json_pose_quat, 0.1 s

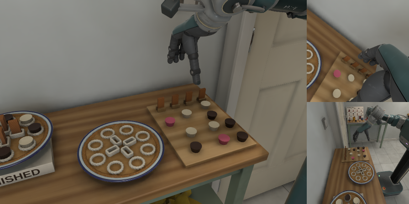R 501 8 249, 0 0 -100, 100 0 0, 96, tips 15 -12 123, 21 106 124, 4 106 125, -13 107 122, -28 104 102. Base. Camera 18 295 528, 76 -33 -56, -40 -92 0
{"arm": {"position": [0.501, 0.008, 0.249], "rotation": [0.001, -0.707, -0.707, 0.000], "gripper": 0.096, "thumb": [0.015, -0.012, 0.123], "index": [0.021, 0.106, 0.124], "middle": [0.004, 0.106, 0.125], "ring": [-0.013, 0.107, 0.122], "little": [-0.028, 0.104, 0.102]}, "base": [0.000, 0.000, 0.000]}

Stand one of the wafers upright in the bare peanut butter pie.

{"arm": {"position": [0.500, 0.008, 0.248]}}
